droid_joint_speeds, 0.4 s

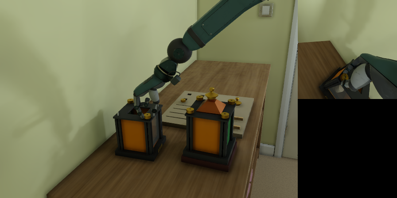R joints 32 44 86 14 -2, 632 -347 954, -2 -1 -100, 86 -51 -1, 7, tips 10 31 125, 20 62 126, 6 45 70. Torso joints 662. Base. Camera 910 433 1353, -32 -87 -38, -93 37 -6

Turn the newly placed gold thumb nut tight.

[0.00, 0.00, 0.00, 0.00, 0.00, 0.91, -0.010, -0.051, 0.013, -0.011, 0.051, 0.015, 0.000, 0.000, 0.000, 0.000, 0.000, 0.000, 0.000]
